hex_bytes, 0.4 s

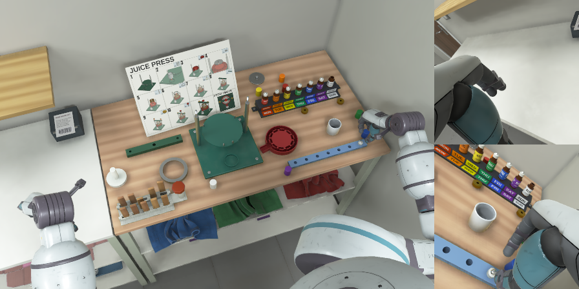R 575 1323 882, 0 100 0, -30 0 95, 13, tips 22 34 153, 23 82 155, 9 54 93. L -511 1115 448, 0 100 0, 91 0 -41, 119, tips 21 14 152, 30 -130 154, 6 -130 154. Base. Camera 1406, -1 84 54, 100 1 0

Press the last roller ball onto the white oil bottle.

7EB80489A800800800E32800800800800800800800800800800800800800800800000800800800800800800800800800800800800
